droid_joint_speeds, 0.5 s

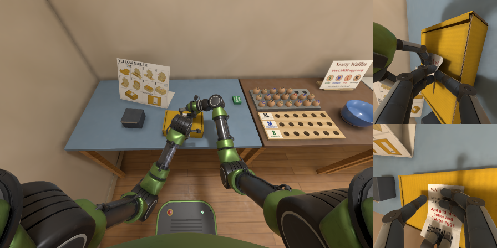R joints -7 22 86 63 -81 100, 642 3 915, 24 44 -87, 1 -89 -45, 24, tips 0 -24 146, 12 19 145, -12 14 143. L joints -30 8 112 -4 -107 20, 568 -6 925, 80 -12 -59, -59 7 -81, 0, tips 0 7 145, 12 -5 146, -12 -5 146. Torso joints 598. Base. Camera 103 -2 1593, 57 0 -82, 0 -100 0

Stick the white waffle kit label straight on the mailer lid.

[0.00, 0.00, -0.01, 0.00, 0.00, 0.00, 0.66, 0.000, 0.000, 0.000, 0.000, 0.007, 0.002, 0.000, 0.019, 0.002, 0.00, 0.00, 0.00, 0.00, 0.00, 0.00, 0.97, 0.000, 0.027, 0.008, 0.000, -0.029, 0.010, 0.000, -0.027, 0.009, 0.000, 0.000, 0.000, 0.000]
